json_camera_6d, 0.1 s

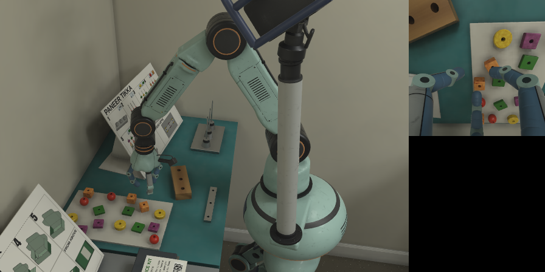R -191 161 1298, -4 81 59, -64 43 -64, 45, tips 0 -31 146, 27 15 146, -27 15 147. Base. Camera 978, 4 -82 -58
{"arm": {"position": [-0.191, 0.161, 1.298], "rotation": [0.768, 0.406, -0.495, -0.639, 0.432, -0.636], "gripper": 0.045, "thumb": [0.000, -0.031, 0.146], "index": [0.027, 0.015, 0.146], "middle": [-0.027, 0.015, 0.147]}, "base": [0.000, 0.000, 0.000]}

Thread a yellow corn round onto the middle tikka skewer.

{"arm": {"position": [-0.219, 0.196, 1.269], "rotation": [0.768, 0.402, -0.499, -0.638, 0.422, -0.644], "gripper": 0.046, "thumb": [0.000, -0.031, 0.146], "index": [0.027, 0.015, 0.146], "middle": [-0.027, 0.015, 0.147]}, "base": [0.000, 0.000, 0.000]}
